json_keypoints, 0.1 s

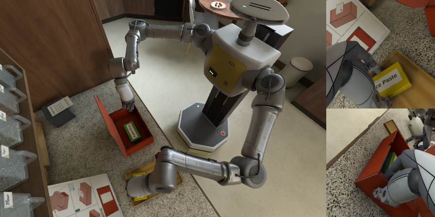R 660 -144 950, 28 1 -96, 2 100 2, 0, tips 18 49 133, 17 68 135, 7 48 67, -11 46 60. L 792 227 925, 0 0 -100, -92 38 0, 30, tips 13 -19 134, 17 -83 135, 7 -47 75, -11 -43 66. Base. Camera 732 324 1647, -29 -44 -85, -83 55 0
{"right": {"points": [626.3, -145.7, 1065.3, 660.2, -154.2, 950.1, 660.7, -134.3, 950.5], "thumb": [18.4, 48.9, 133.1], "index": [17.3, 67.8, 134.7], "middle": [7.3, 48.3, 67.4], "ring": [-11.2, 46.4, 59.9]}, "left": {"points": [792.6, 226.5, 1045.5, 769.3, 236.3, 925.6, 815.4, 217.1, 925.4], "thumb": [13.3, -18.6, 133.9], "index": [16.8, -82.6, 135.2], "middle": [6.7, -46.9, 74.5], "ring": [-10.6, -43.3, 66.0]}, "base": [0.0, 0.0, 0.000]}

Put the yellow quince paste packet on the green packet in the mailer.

{"right": {"points": [626.4, -145.7, 1065.2, 660.2, -154.3, 950.0, 660.6, -134.3, 950.4], "thumb": [18.4, 81.9, 115.1], "index": [22.6, 33.5, 118.5], "middle": [7.2, 48.4, 67.4], "ring": [-11.2, 46.5, 60.4]}, "left": {"points": [793.1, 226.1, 1047.5, 776.7, 233.1, 927.5, 808.8, 219.7, 927.4], "thumb": [13.8, -30.0, 132.4], "index": [16.8, -72.2, 134.1], "middle": [6.7, -46.9, 71.5], "ring": [-10.6, -43.8, 63.1]}, "base": [-0.1, -0.1, 0.000]}
